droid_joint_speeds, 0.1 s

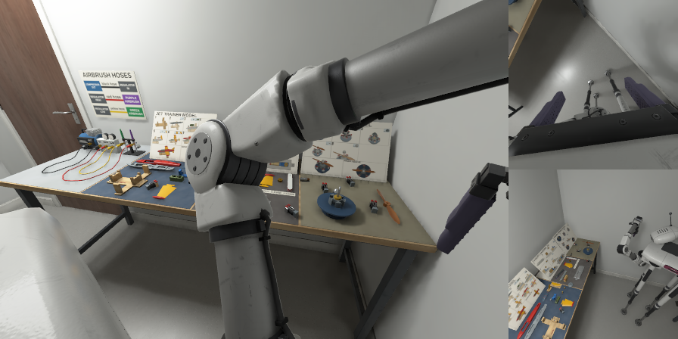R joints -58 124 35 113 37 115 -75, 463 -81 360, 9 2 -100, -16 -99 -3, 110. Torso joints 502. Base. Head 37 29. Camera 241 54 519, 70 53 -48, 61 -79 0

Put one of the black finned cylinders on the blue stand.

[0.00, 0.01, -0.02, 0.00, -0.01, 0.00, -0.01, 0.00, 0.000, 0.234, 0.118, 0.34, 0.00, 0.00]
